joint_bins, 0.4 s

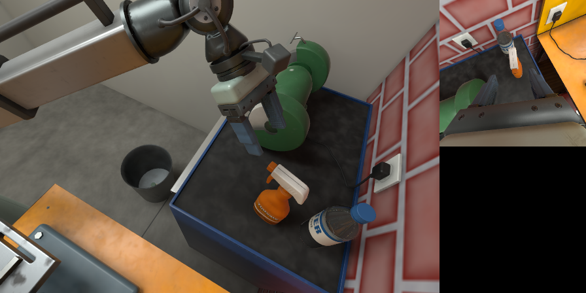R joints 56 112 217 222 -27 -82 -136, 510 -860 1182, -13 -63 -77, -97 22 -2, 66. Camera 268 -871 1488, 49 20 -85, 46 -89 6

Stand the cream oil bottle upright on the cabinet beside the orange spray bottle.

124 122 94 94 157 150 119 180
